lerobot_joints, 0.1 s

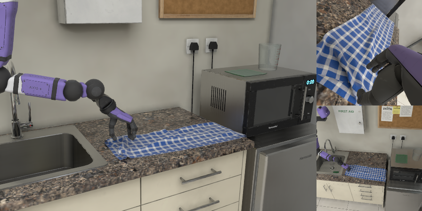R joints 21 -19 107 -15 -53 -1, 338 -57 971, -3 1 -100, 100 -8 -3, 49, tips 16 19 122, 21 82 124, 4 84 123, -12 83 120, -28 84 106. Torso joints 551. Base. Camera -139 -1164 1451, 48 83 -28, 86 -50 1
{"j1.pos": 20.6, "j2.pos": -19.0, "j3.pos": 106.6, "j4.pos": -15.4, "j5.pos": -52.7, "j6.pos": -0.7, "grip.pos": 53, "thumb_x.pos": 15.6, "thumb_y.pos": 18.9, "thumb_z.pos": 121.6, "index_x.pos": 21.0, "index_y.pos": 82.4, "index_z.pos": 123.5, "middle_x.pos": 3.9, "middle_y.pos": 83.7, "middle_z.pos": 122.8, "ring_x.pos": -12.4, "ring_y.pos": 83.4, "ring_z.pos": 119.8, "little_x.pos": -27.7, "little_y.pos": 84.2, "little_z.pos": 105.5, "t1.pos": 550.9, "forward.pos": 0.0, "left.pos": 0.0, "turn_left.pos": 0.0}

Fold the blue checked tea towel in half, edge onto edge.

{"j1.pos": 11.2, "j2.pos": -20.2, "j3.pos": 105.4, "j4.pos": -6.0, "j5.pos": -51.1, "j6.pos": -1.1, "grip.pos": 47, "thumb_x.pos": 15.0, "thumb_y.pos": 20.1, "thumb_z.pos": 121.7, "index_x.pos": 21.0, "index_y.pos": 76.5, "index_z.pos": 123.2, "middle_x.pos": 3.9, "middle_y.pos": 77.2, "middle_z.pos": 122.7, "ring_x.pos": -12.4, "ring_y.pos": 77.4, "ring_z.pos": 119.8, "little_x.pos": -27.7, "little_y.pos": 78.4, "little_z.pos": 107.5, "t1.pos": 550.9, "forward.pos": 0.1, "left.pos": 0.0, "turn_left.pos": 0.0}
